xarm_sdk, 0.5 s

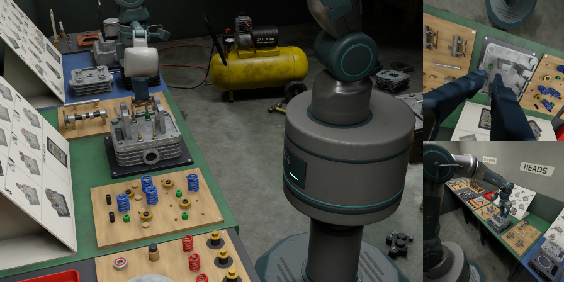R 551 -21 130, 0 0 -100, 0 100 0, 16. Base. Camera 668 1071 635, -22 -83 -51, -96 27 -4
arm.set_servo_cartesian([551.0, -20.8, 130.3, 179.8, 0.2, -179.8])
arm.set_gripper_position(152)
base.move(0.0, 0.0, 0.0)

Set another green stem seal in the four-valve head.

arm.set_servo_cartesian([548.4, 80.0, 132.1, 174.1, 0.1, -176.4])
base.move(0.0, -0.1, 0.0)
